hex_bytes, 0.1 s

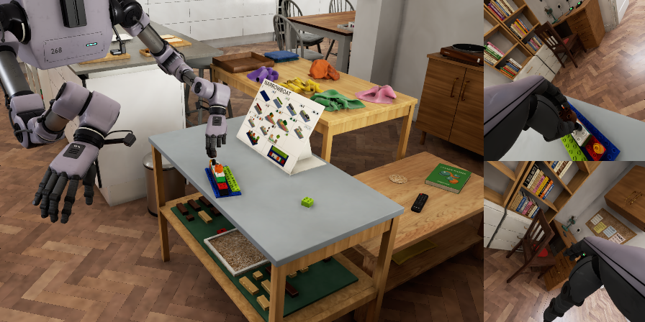R -349 528 792, -16 96 -25, -18 -27 -95, 96, tips 15 -12 123, 26 105 124, 5 106 125, -16 106 122, -40 102 103. L -106 749 1518, -1 100 0, 7 0 100, 24, tips 15 -27 124, 22 -66 125, 5 -66 125, -12 -43 56, -28 -39 51. Base. Camera 869, 0 46 89, 100 -1 0

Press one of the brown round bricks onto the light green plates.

80080080080080080000080080080080080080080080080080080080080080080072B7147F88037FB727E85800800800800800800800800800800800800800800800800800800
